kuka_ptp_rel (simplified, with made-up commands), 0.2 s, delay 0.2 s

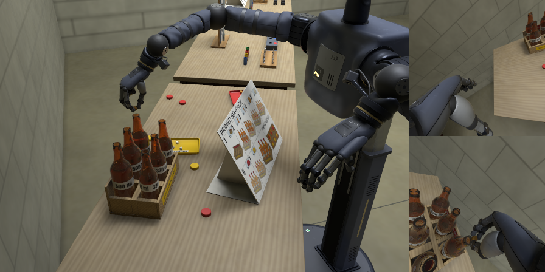R joints 96 42 -100 78 75 -53 36, 695 -248 287, 0 0 -100, 99 11 0, 7, tips 15 36 124, 24 58 125, 6 58 124, -10 43 56, -22 42 50. L joints 0 74 36 126 78 -96 26, 403 412 400, 0 0 -100, -100 0 0, 96, tips 15 12 123, 21 -106 124, 4 -106 125, -13 -107 122, -28 -104 102. Torso joints 801. Base. Camera 848 918 903, -27 -79 -54, -94 34 -2

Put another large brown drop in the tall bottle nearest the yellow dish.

R: PTP_REL {A1 -0.31, A2 -0.07, A3 -0.06, A4 -0.06, A5 -0.24, A6 0.28, A7 0.18}
R: GRIP(0.0)
L: PTP_REL {A1 0.01, A2 0.08, A3 -0.08, A4 0.00, A5 0.01, A6 0.07, A7 0.06}
